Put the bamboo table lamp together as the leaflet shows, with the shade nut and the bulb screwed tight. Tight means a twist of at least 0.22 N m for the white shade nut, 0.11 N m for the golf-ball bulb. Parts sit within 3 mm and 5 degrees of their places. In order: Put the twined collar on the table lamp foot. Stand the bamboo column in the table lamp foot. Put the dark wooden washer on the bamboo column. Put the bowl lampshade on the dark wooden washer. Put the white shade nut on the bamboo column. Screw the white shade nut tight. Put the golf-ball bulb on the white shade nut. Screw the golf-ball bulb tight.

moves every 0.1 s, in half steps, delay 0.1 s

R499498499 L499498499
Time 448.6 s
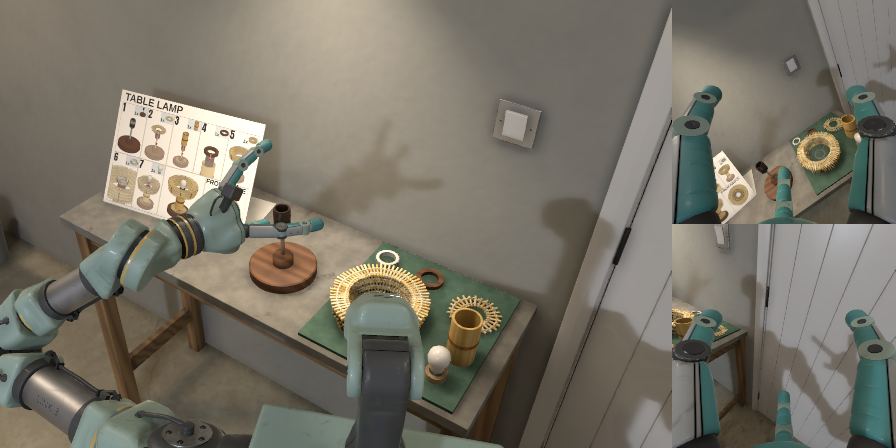C538 R651690388511507599593535487142t500418647i571541647m429541647e615729284 L479642449575507565566500424142t500582647i571459647m429459647e380682405

B501503500
B504510500
B508521500
B512533499
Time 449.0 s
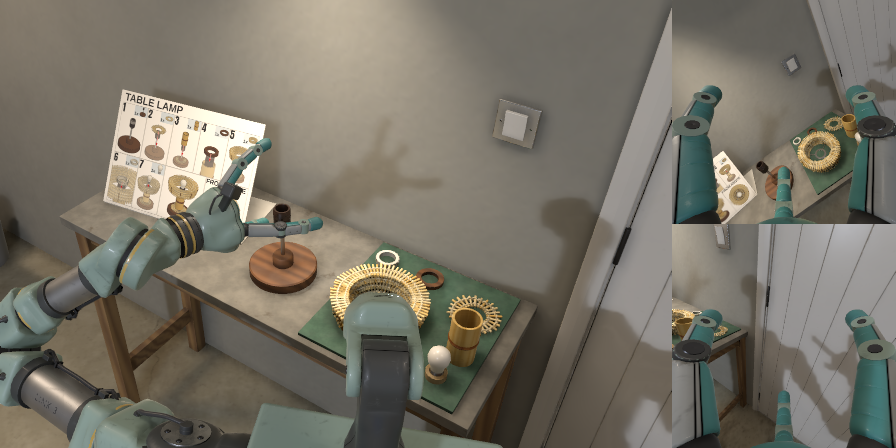C538 R650691389511507599593535487142t500418647i571541647m429541647e614729284 L478642450575507565566500425142t500582647i571459647m429459647e379682406

B515543499
B519551499
B521558499
L500498497 B523563499
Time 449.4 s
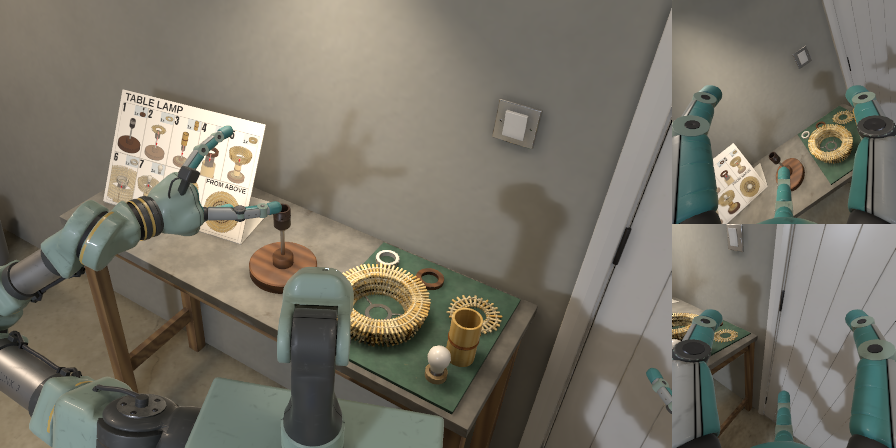C538 R632690399511507599593535487142t500418647i571541647m429541647e599729293 L460642461575507565566500424142t500582647i571459647m429459647e364682414

B524566499
B525567499
B524567499
B523564499
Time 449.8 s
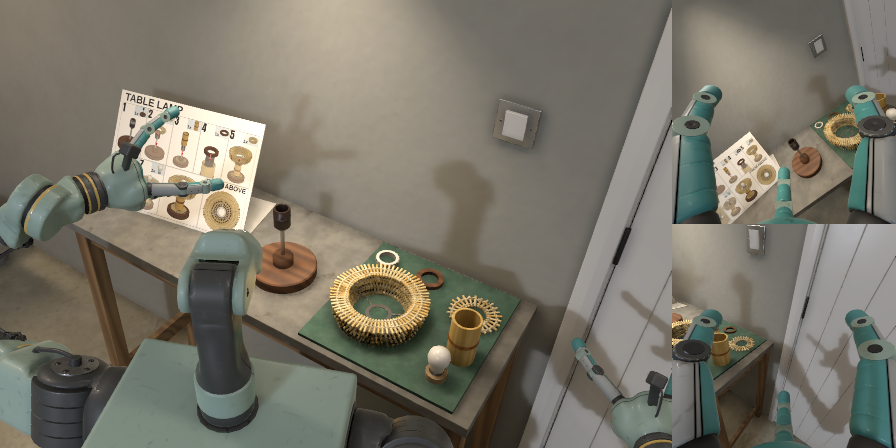C538 R609690414512507599593535487142t500418647i571541647m429541647e575729307 L437643476576507565565500424142t500582647i571459647m429459647e341682430

B522559499
B520552499
B516544500
B512535500
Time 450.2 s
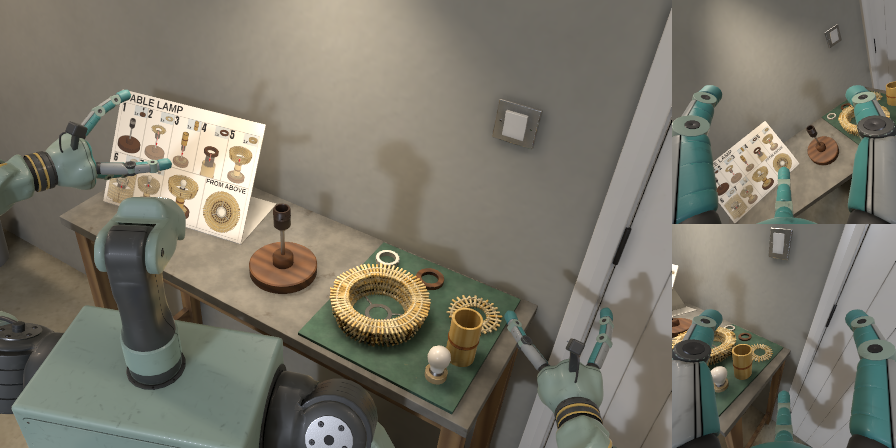C538 R587690426512507599593534486142t500418647i571541647m429541647e553729320 L415643489576507565565499424142t500582647i571459647m429459647e319682444

B509524500
B505513499
R506500495
hold
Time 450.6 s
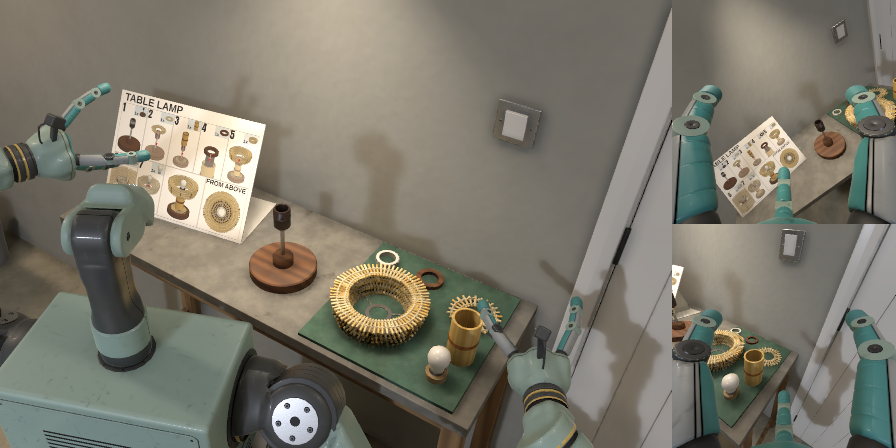C538 R579690431512507599593535486142t500418647i571541647m429541647e543730326 L408643494576507565565499424142t500582647i571459647m429459647e310682451

hold
hold
hold
hold
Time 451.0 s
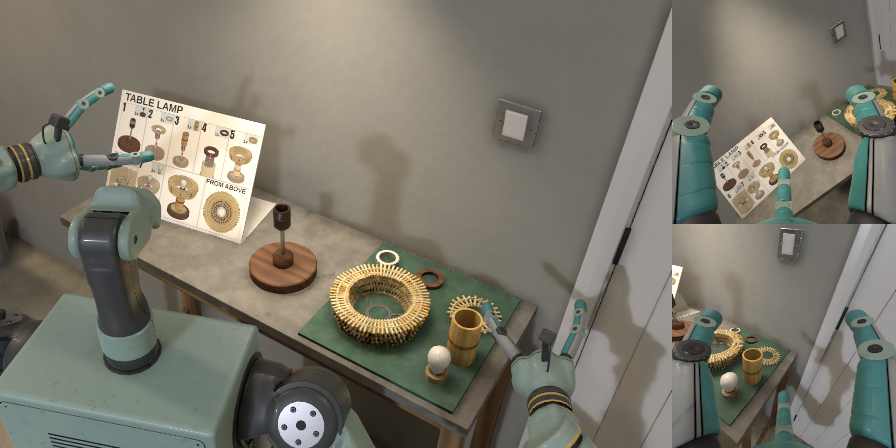C538 R581690430512507599593535486142t500418647i571541647m429541647e543729326 L409642493576507565565500424142t500582647i571459647m429459647e310682450

hold
hold
Rt500501500
hold
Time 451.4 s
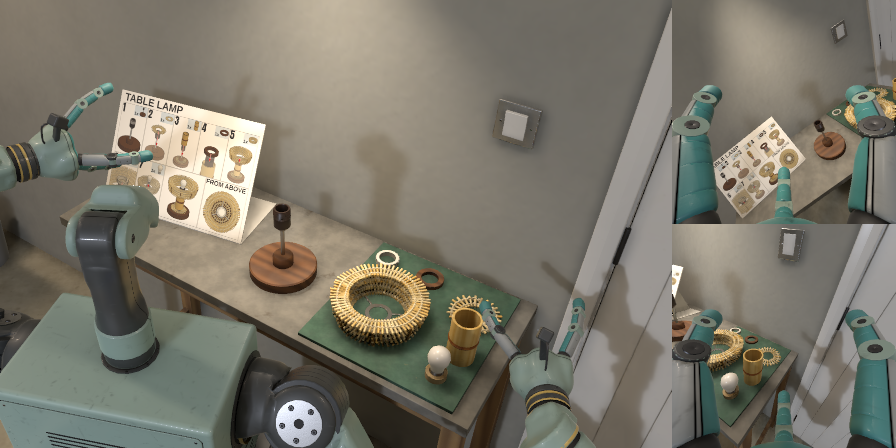C538 R580690431512507599593535486142t500418647i571541647m429541647e543729326 L409643493576507565565500424142t500582647i571459647m429459647e310682450

Rt500519506
Rt500523507
Rt500523505 L499498499
Rt500527502
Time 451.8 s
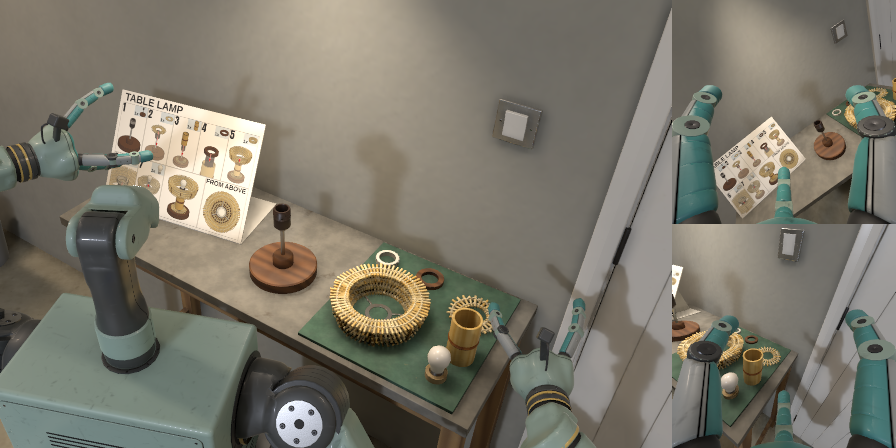C538 R580690431512507599593535486135t500438653i571541647m429541647e543729326 L409642493576507565565500424142t500582647i571459647m429459647e310682450

Rt500530498
Rt500529496
Rt500528492
Rt500527488
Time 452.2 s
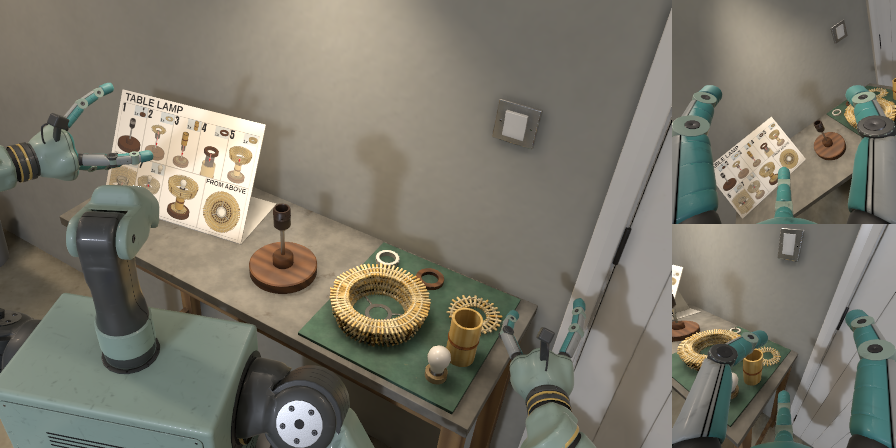C538 R580690431512507599593535486113t500470652i571541647m429541647e543729326 L409642493576507565565500424142t500582647i571459647m429459647e310682450

Rt500525486
Rt500523483
Rt500520481
Rt500518479
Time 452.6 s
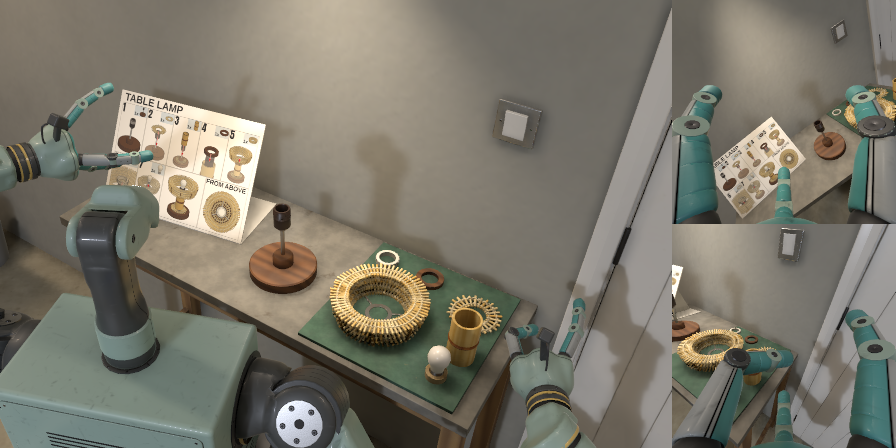C538 R580690431512507599593535486098t500507632i571541647m429541647e543729326 L409643494576507565565500424142t500582647i571459647m429459647e310682450

Rt500514483
Rt500511488
Rt500508492
R497496497t500505496
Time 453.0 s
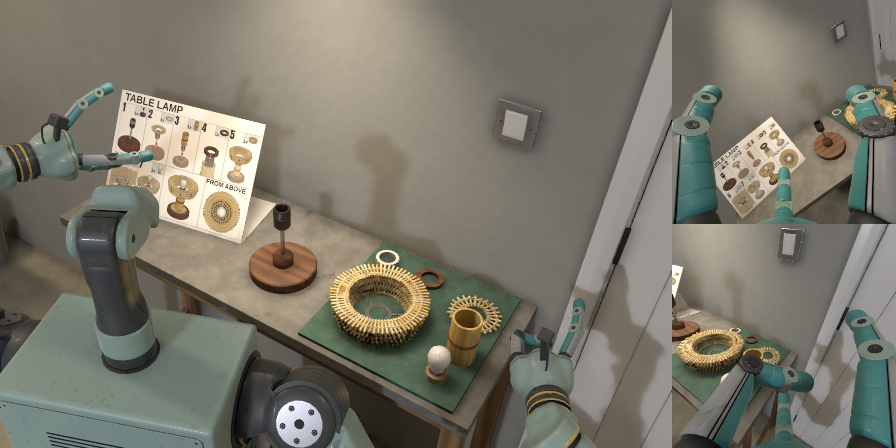C538 R580690431512507599593535486110t500525611i571541647m429541647e543729326 L409643494576507565565500424142t500582647i571459647m429459647e310682450

Rt500502494
Rt500500496
Rt500499498
Rt500499498
Rt500499498
Rt500500497
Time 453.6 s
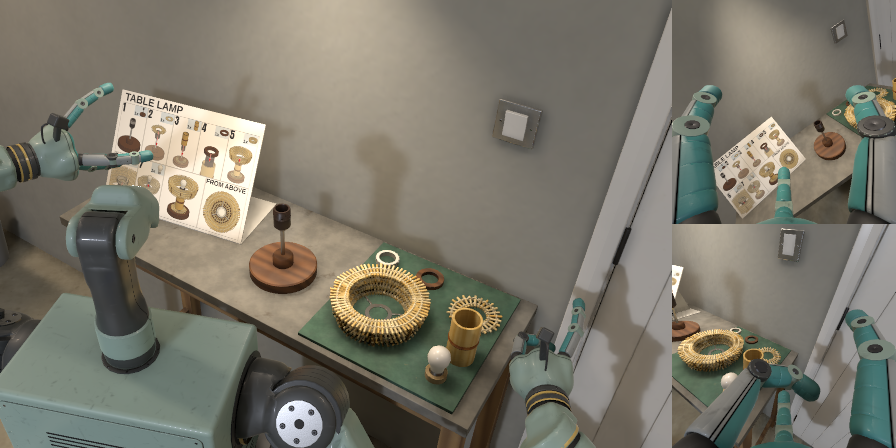C538 R580690430512507599593535486112t500528604i571541647m429541647e543729326 L409643494576507565565500424142t500582647i571459647m429459647e310682450

Rt500500496
hold
R499494499501498501500
R494492503504498504500
R491486508508494509500e505500506
R487482512512492516500t500500501e508500509
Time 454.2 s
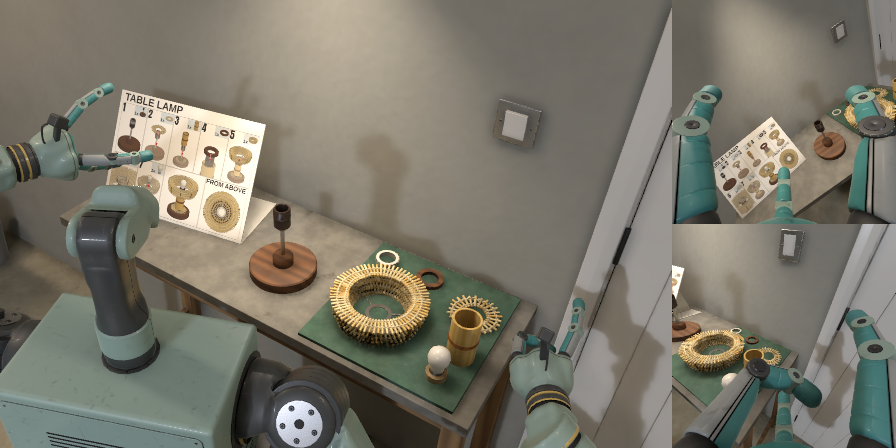C538 R580689431511507599593535487112t500528600i571541647m429541647e543729326 L409643493576507565565500424142t500582647i571459647m429459647e310682450

R485474516516488523500t500499500e511500509
R481468520520486528500t500499498e512502513
R478462523523484534500t500499497e513502518
R476456524527482538500e515504522
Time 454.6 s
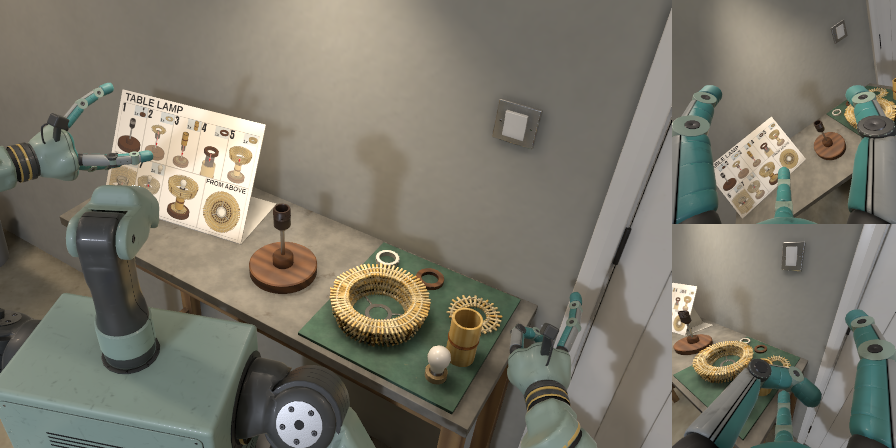C538 R578686433506501600589545494111t500527599i571541647m429541647e545729328 L409643494576507565565500424142t500582647i571459647m429459647e310682450

R476450524529478547500e517504525
R479444525532476552500e520504528
R482438525534472561500e521504529
R486434523535472565500e523502534
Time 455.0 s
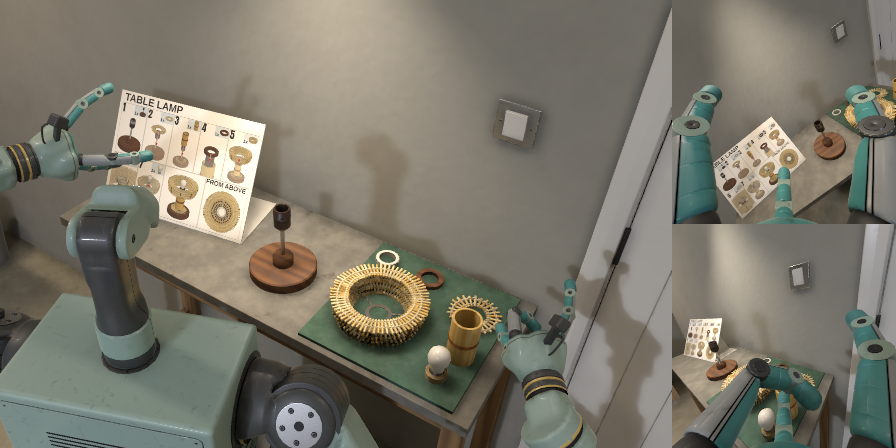C538 R574680437497487599577563510111t500527597i571541647m429541647e547730331 L409643494576507565565500424142t500582647i571459647m429459647e310682450

R491432522536470572500t500500501e522502536
R500430521535468579500t500501501e524502538
R510432520534466585500e525500539
R520434522533464589500t500501502e529498541
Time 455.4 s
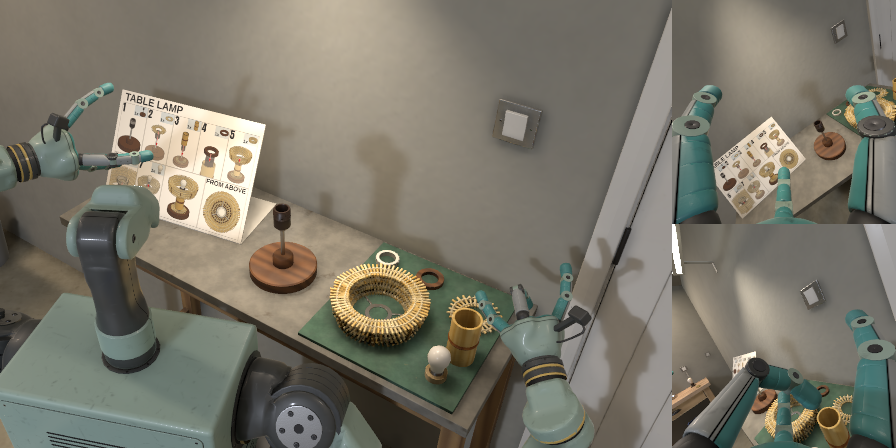C538 R572669441491467594547582533111t500527598i571541647m429541647e550730336 L409643494576507565565500424142t500582647i571459647m429459647e310682450

R532440523530462595500e528496542
R543446526528460599500t500500501e529496544
R554454529525460604500t500499498e529492544
R562468535522460610500e529492544
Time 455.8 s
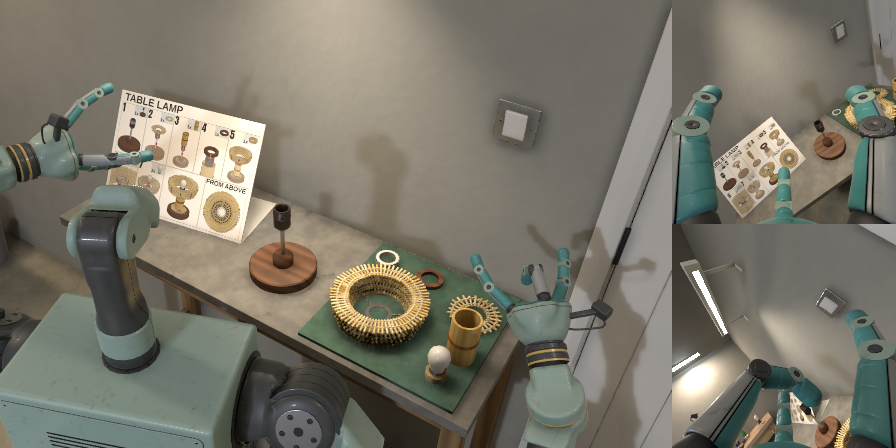C538 R576659444493449586498586551112t500528600i571541647m429541647e555729342 L409642494576507565565500424142t500582647i571459647m429459647e310682450

R569480543519460613500t500499498e529490544
R573496550515458614500
R574510560510458615500
R572528567505460618500
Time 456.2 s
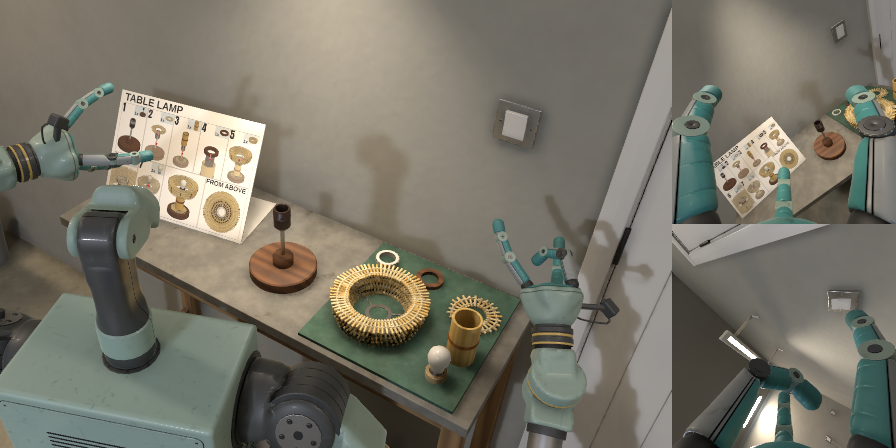C538 R585655449506440580449567554111t500527597i571541647m429541647e559728348 L409643494576507565565500424142t500582647i571459647m429459647e310682450

R568542574502460618500
R560556578496462617500t500500501
R550570581492464616500t500501501e527478541
R539580581488466614500t500501501
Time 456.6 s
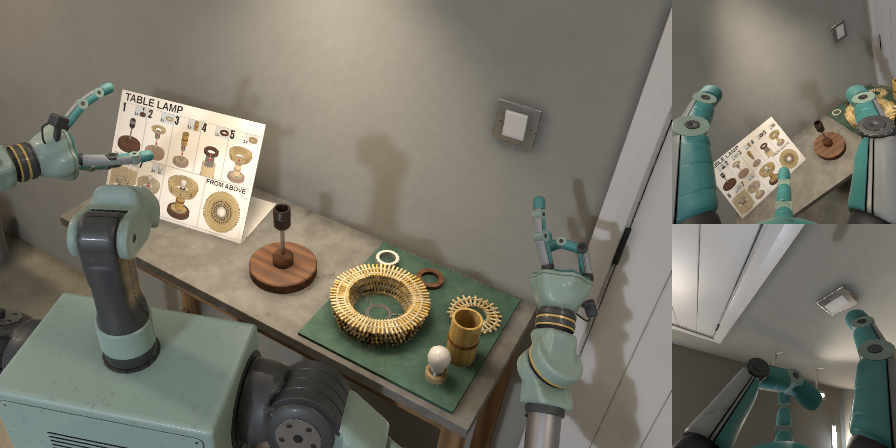C538 R598661461525448582408515537111t500526597i571541647m429541647e563726355 L409643494576507565565500424142t500582647i571459647m429459647e310682450

R525590580484468613500t500501502
R512596578481470610500e524476535
R500602574477474605500e523476534
R493606563474478599500t500499498e521478532
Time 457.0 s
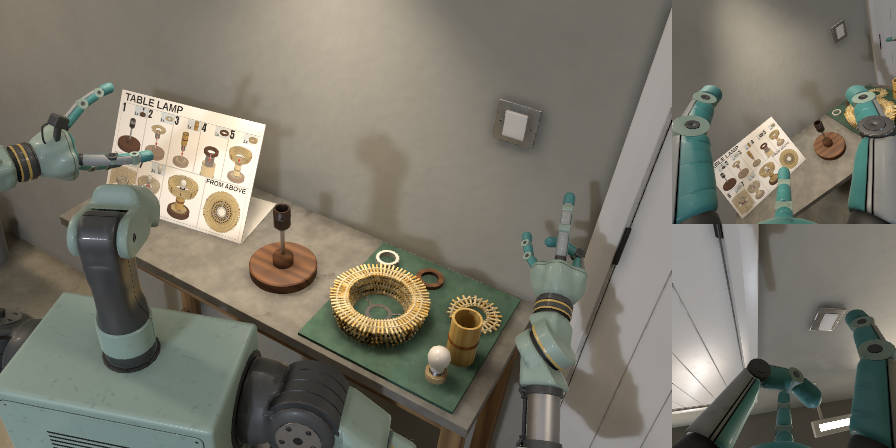C538 R603672472534469589408468523112t500528600i571541647m429541647e567722360 L409643494576507565565500424142t500582647i571459647m429459647e310682450

R488610552469482593500e519478526
R486614538465486586500t500499498e516480523
R483614523462488580500e513482520
R478608515461490573500t500500499e512484519
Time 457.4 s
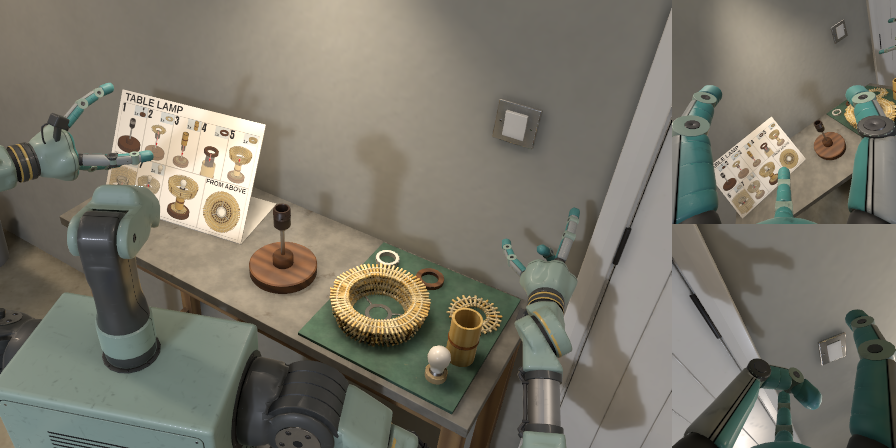C538 R602692483531502595437426522111t500527598i571541647m429541647e569720365 L409643494576507565565500424142t500582647i571459647m429459647e310682450

R471600507463490566500e512484516
R466590501465490559500t500500501e511484515
R462580497465490554500e509486513
R461568493468490548500e508486515
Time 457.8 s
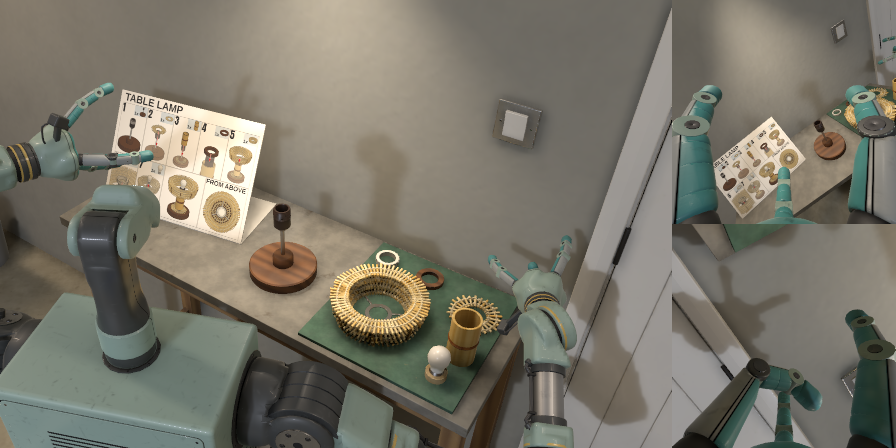C538 R599709485520530593465413535111t500527597i571541647m429541647e571718367 L409643493576507565565500424142t500582647i571459647m429459647e310682450

R461558490471490543500t500501501e508488515
R461550487473492538500t500501501e507490513
R464540487476492533500t500501502e507490510
R467530487480492529500t500500501e505492509
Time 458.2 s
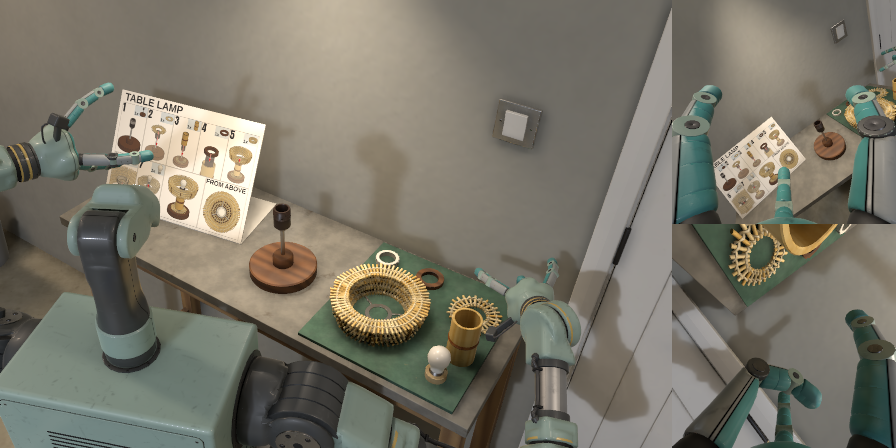C538 R593720484507547588484414548111t500527599i571541647m429541647e572716368 L409643494576507565565500424142t500582647i571459647m429459647e310682450

R472524487485494522500t500499498e505492509
R478518491488494516500e504494507
R485512492491496511500t500499498e503496506
R489506494494498508500e501498504
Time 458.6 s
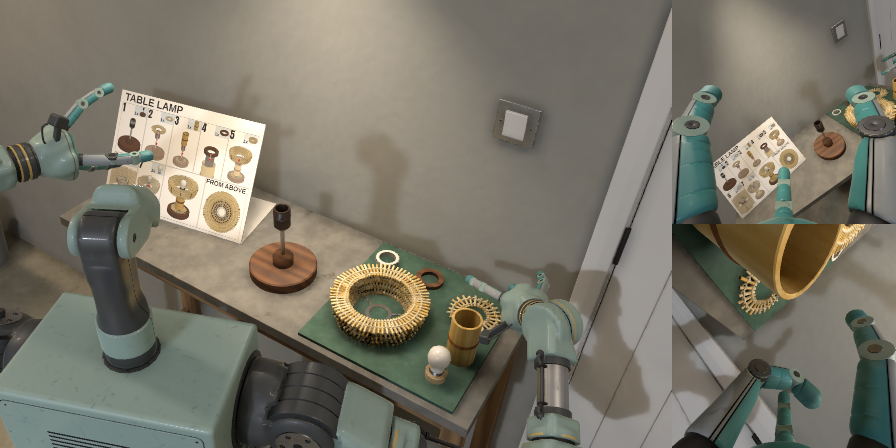C538 R588725482497555583494417555111t500527598i571541647m429541647e572715369 L409643494576507565565500424142t500582647i571459647m429459647e310682450

hold
hold
hold
R499496499
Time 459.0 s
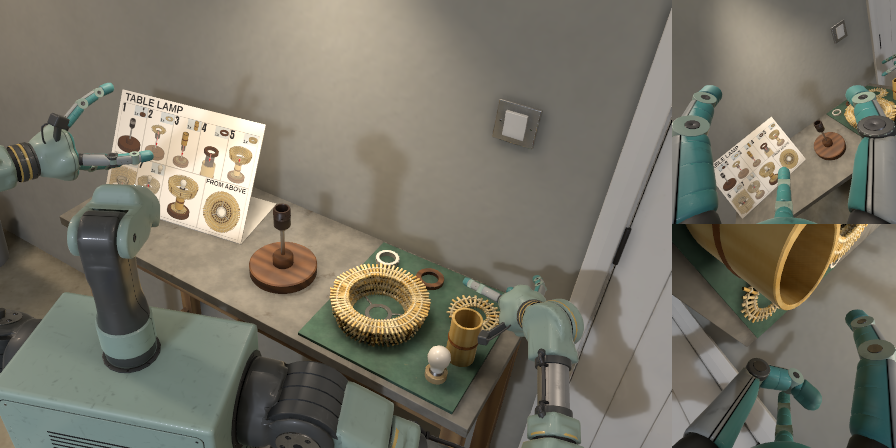C538 R587726482494557582496418557111t500526597i571541647m429541647e572715369 L409642494576507565565500424142t500582647i571459647m429459647e310682450

Rt500501501
hold
R499502501t500501502
R497512511499498499500
R495524524493492498500
R493538534478476496500t500499498
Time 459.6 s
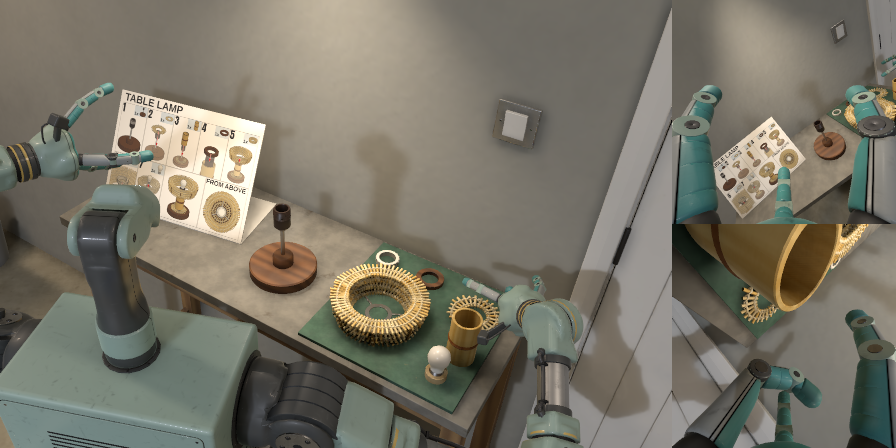C538 R587726482494558582496418557112t500528599i571541647m429541647e572715370 L409642493576507565565500424142t500582647i571459647m429459647e310682450

R494546541462462494500
R497552538448448488500t500499498
R498552534444442483500
R498546524453450484500
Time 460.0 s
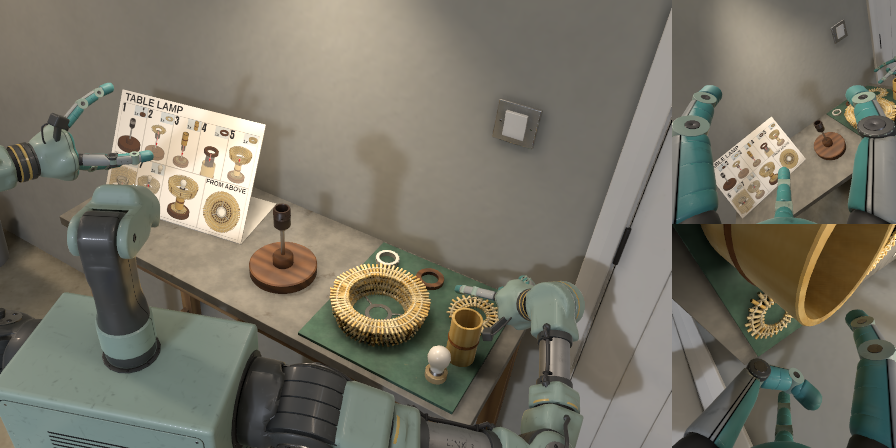C538 R586735488482572567481431570111t500527597i571541647m429541647e574711381 L409643494576507565565500424142t500582647i571459647m429459647e310682450

R495538515465462486500
R495524507
Rt500500501
hold
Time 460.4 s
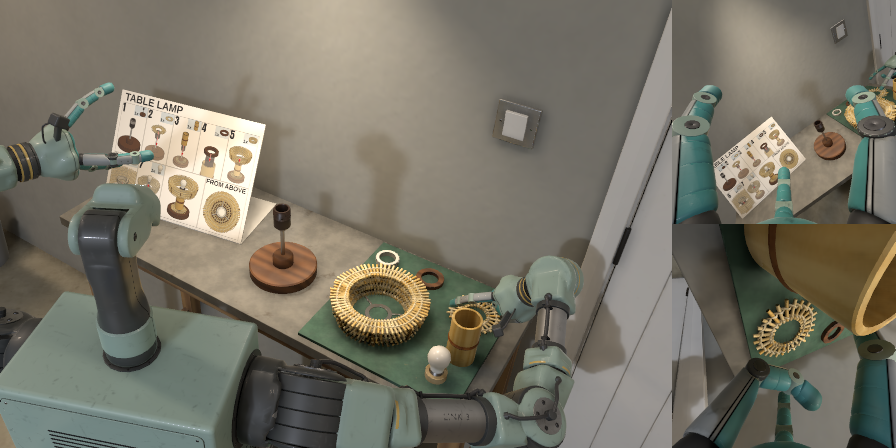C538 R585741491476584548462446575111t500527597i571541647m429541647e574707397 L409643494576507565565500424142t500582647i571459647m429459647e309682450

R499500499499498499500t500501502
hold
Rt500501502
R500498500t500500501
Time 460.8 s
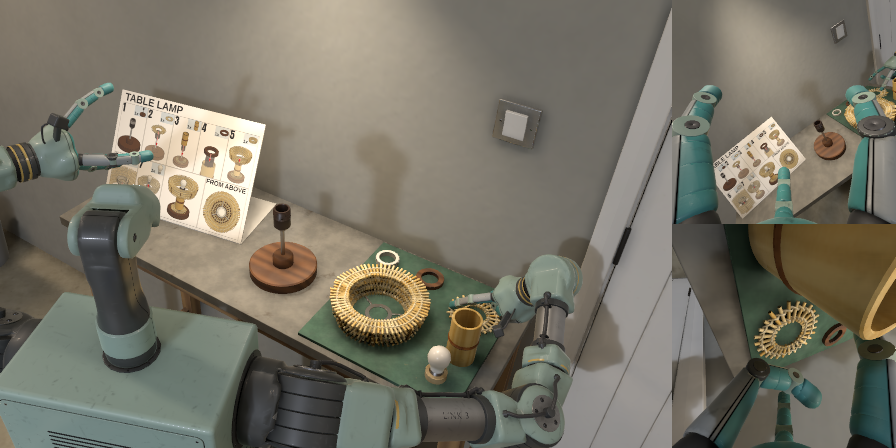C538 R585742491476585547461447575111t500527599i571541647m429541647e573707399 L409642493576507565565500424142t500582647i571459647m429459647e309682450

R501506501500496500500t500499498
R503518503500492500500
R504540507500484500500t500499498
R504558510500480500500
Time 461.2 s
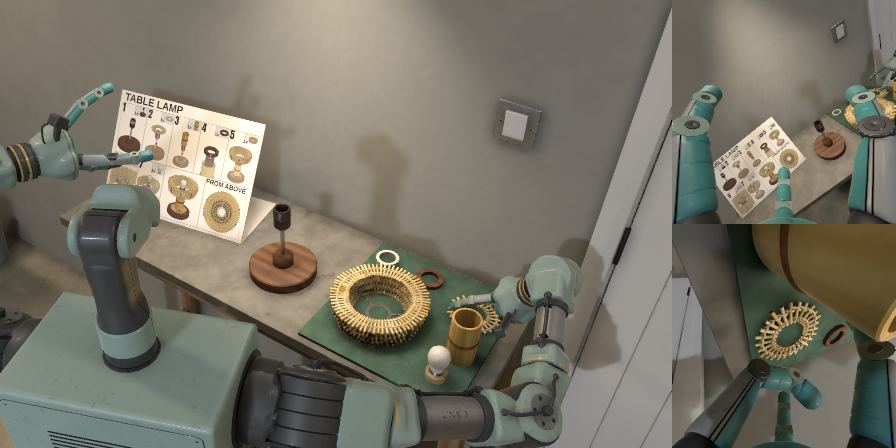C538 R585744491475585547459447574111t500527598i571541647m429541647e573707400 L409642493576507565565500424142t500582647i571459647m429459647e309682450

R502566509500482500500
R500564508
R498552504
R497538500t500501501
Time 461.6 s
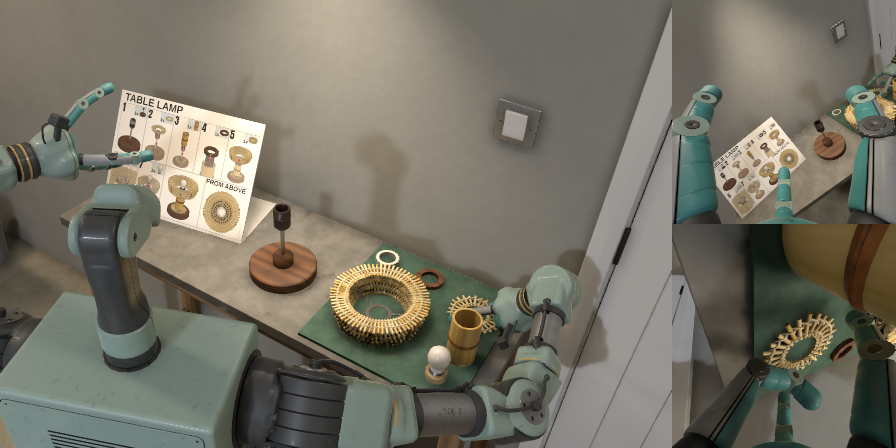C538 R586752492471585544454447571111t500526597i571541647m429541647e570710404 L409643494576507565565500424142t500582647i571459647m429459647e309682450

R499522499
Rt500501501
Rt500501502
hold
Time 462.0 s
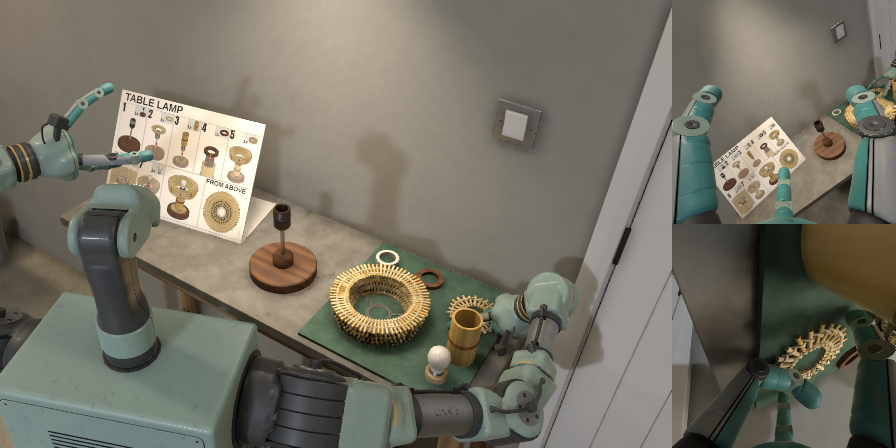C538 R586757493471585544453447571111t500527599i571541647m429541647e569712405 L409642493576507565565500424142t500582647i571459647m429459647e309682450

hold
Rt500499498
Ri499500499m501500499
Rt500499497i492495502m508495502
Ri491495503m509495503
Ri490494502m510494502
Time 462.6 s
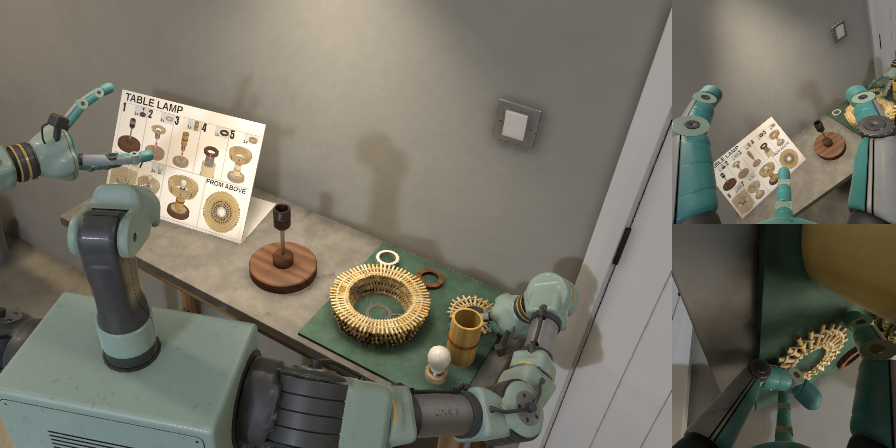C538 R586758493471585544453447571105t500527597i567538647m433538647e569713405 L409642494576507565565500424142t500582647i571459647m429459647e309682450

Ri489494503m511494503
Rt500500501i488495503m512495503
Rm511497503
Rt500500501
Rt500500501i489497502m511498502
Rt500501502
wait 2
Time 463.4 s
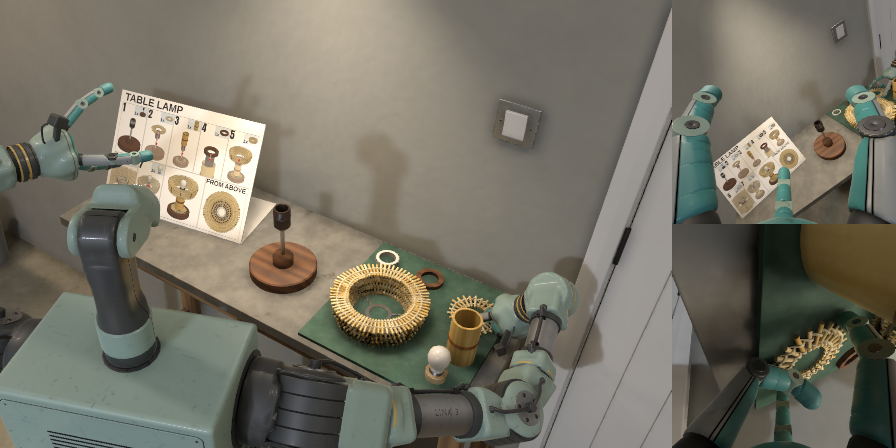C538 R586757493471585544453447571101t500527599i565535648m435535648e569712405 L409643494576507565565500424142t500582647i571459647m429459647e309682450

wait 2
R499484501500498500500
R498464507500494500500
R491430522500484500500
R480398537500472500500
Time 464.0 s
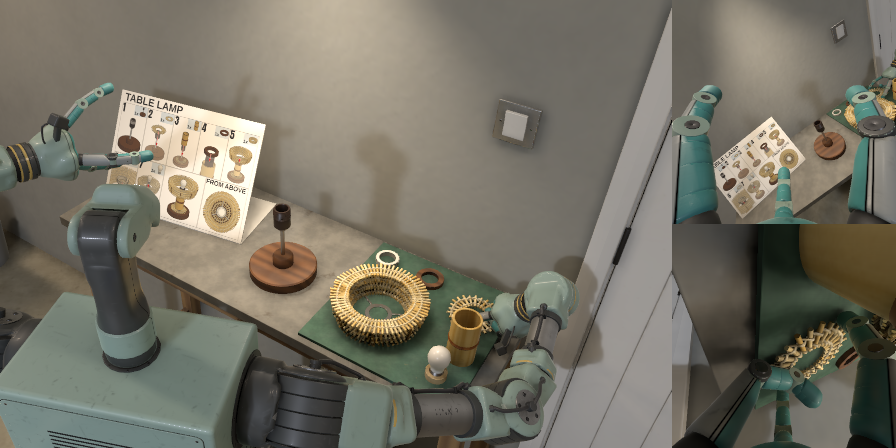C538 R586756493470585544453447570101t500528599i565535648m435535648e569712406 L409643494576507565565500424142t500582647i571459647m429459647e309682450

R458376555500460500500
R436366567499454499500
R410368571499452499500
R392374569500456497500
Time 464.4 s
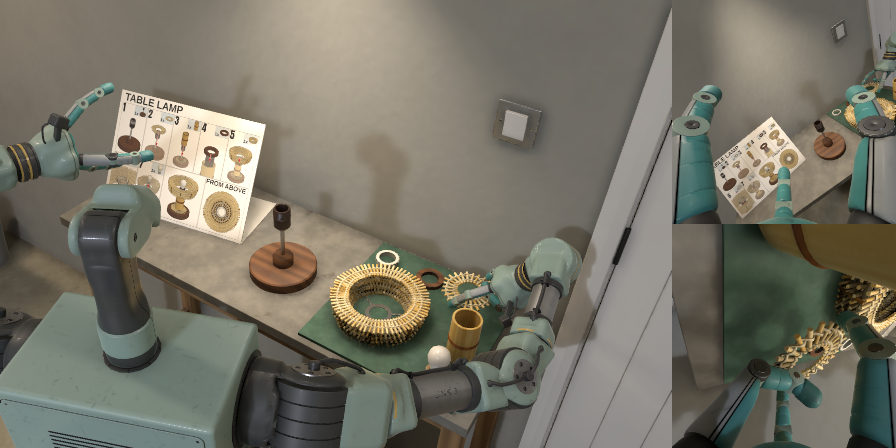C538 R581741500463585538442447562101t500528599i565535648m435535648e568703417 L409642494576507565565500424142t500582647i571459647m429459647e309682450

R375384562500466497500
R363396555501478499500
R351408547500492500500
R342418541500504500500e470496538
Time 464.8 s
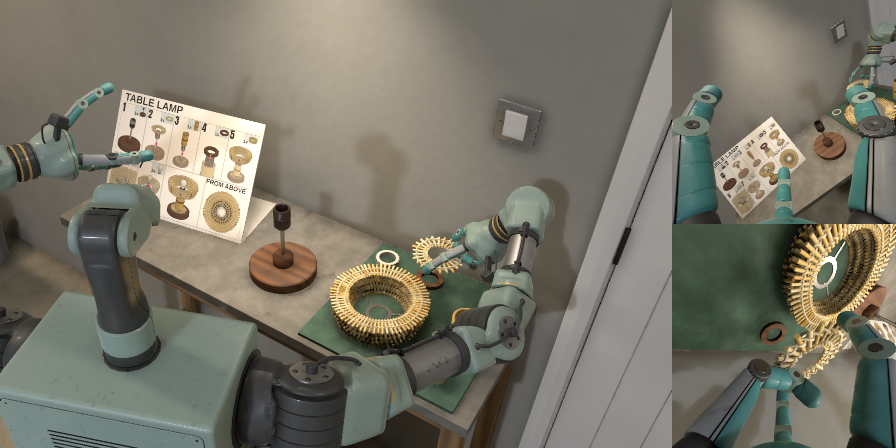C538 R564723510457585530430448549101t500528600i565535648m435535648e563694430 L409643494576507565565500424142t500582647i571459647m429459647e309682450

R336430534499516501500
R330438531500526500500
R326448526501534501500
R325454525501540501500
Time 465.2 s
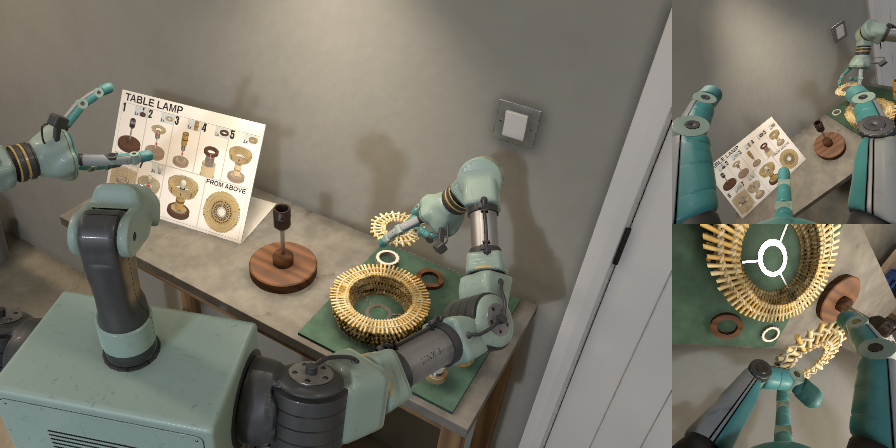C538 R544713516459586531431448551101t500528599i565535648m435535648e559693435 L409642494576507565565500424142t500582647i571459647m429459647e309682450

R323464523503542503500e453504549
R322472525501544504500e441498560
R319482527501542504500e426500568
R322488530501540501500e413494574
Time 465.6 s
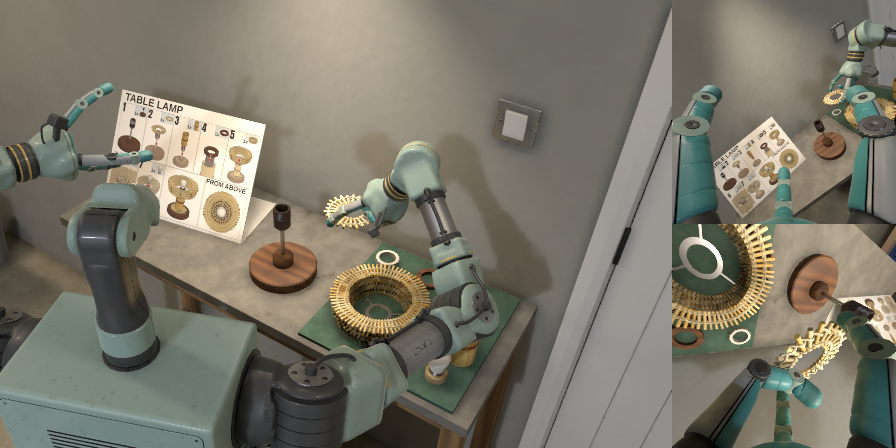C538 R515707521467586540445448565101t500528599i565535648m435535648e554693441 L408643493576507565565500424142t500582647i571459647m429459647e309682450

R331496535501532501500
R346504536501526501500
R377506531501518501500
R411506524501512501500
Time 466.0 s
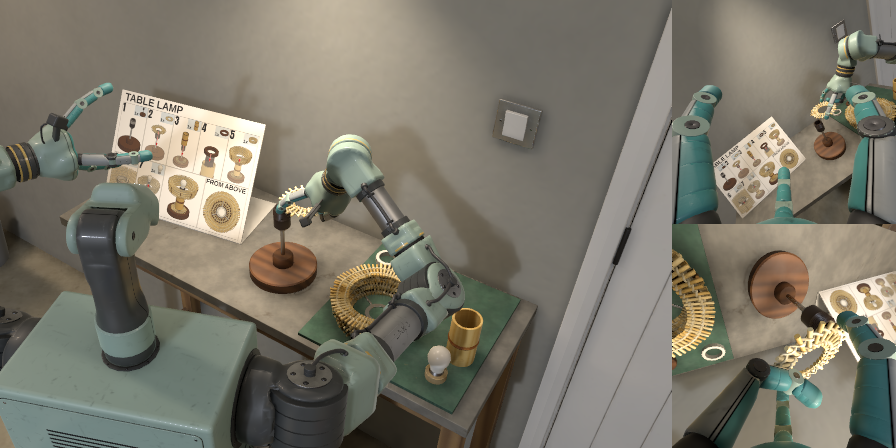C538 R489706526475585546458448574101t500528599i565535648m435535648e541692451 L408643494576507565565500424142t500582647i571459647m429459647e309682450

R450504513
hold
R492498500
hold
